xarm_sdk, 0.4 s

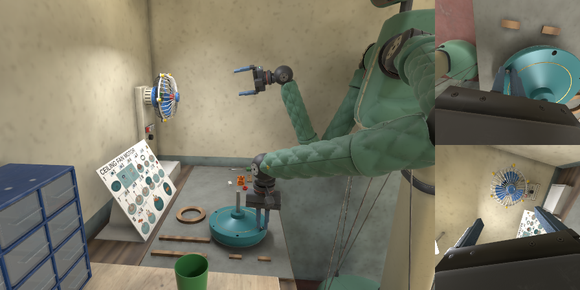R 701 1 1346, 98 11 -17, -10 -42 -90, 110. L 499 482 902, 0 -1 -100, 99 10 0, 13. Base. Camera 401 1270 1403, 30 -92 -27, -95 -31 0
right.set_servo_cartesian([701.1, 1.4, 1346.1, -100.4, -23.7, -79.2])
right.set_gripper_position(850)
left.set_servo_cartesian([498.5, 481.8, 901.9, -179.9, 0.4, 95.9])
left.set_gripper_position(101)
base.move(0.0, 0.0, 0.0)

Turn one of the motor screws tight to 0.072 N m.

right.set_servo_cartesian([701.1, 1.4, 1346.2, -100.4, -23.7, -79.2])
left.set_servo_cartesian([498.3, 481.9, 902.1, -179.8, 0.4, 148.2])
base.move(0.0, -0.1, 0.0)
